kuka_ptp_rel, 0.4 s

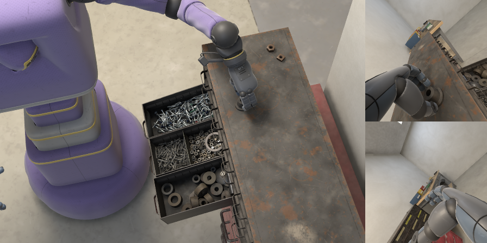R joints 34 42 -59 99 35 12 105, 497 -79 318, 4 99 9, 100 -4 -1, 83, tips 17 -11 104, 26 92 107, 7 92 107. L joints -9 47 43 106 48 -77 -3, 377 621 311, 5 10 -99, -96 -27 -8, 36, tips 17 -14 106, 26 -66 107, 7 -66 107. Torso joints 383. Camera 1098 398 1590, -47 3 -88, 19 98 -7

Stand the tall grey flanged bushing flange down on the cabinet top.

L: PTP_REL {A1 0.14, A2 0.47, A3 0.32, A4 0.27, A5 0.33, A6 -0.69, A7 0.27}
L: GRIP(49.1)
L: SET_thumb({thumb_x -0.7, thumb_y 3.9, thumb_z 0.1})
L: SET_index({index_x 0.0, index_y -3.0, index_z 0.1})
L: SET_middle({middle_x 0.0, middle_y -5.2, middle_z 0.0})
